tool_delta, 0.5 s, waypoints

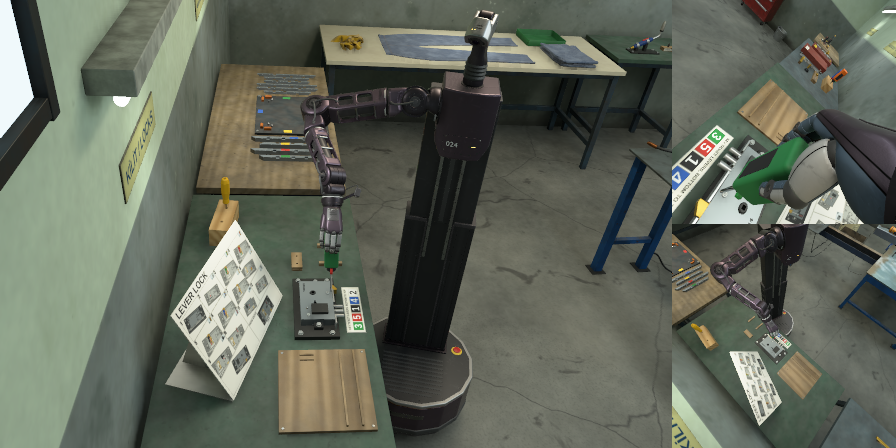R 70 1049 1370, -1 100 0, 6 0 -100, 36, tips 14 14 104, 17 63 105, 3 62 105, -10 62 102, -23 58 92. Base. Camera 1270, 4 58 81, 100 -7 0

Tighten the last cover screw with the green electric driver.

R469551472501497533485t499533489i500481495m501490497r501495499l500500500 B500500500
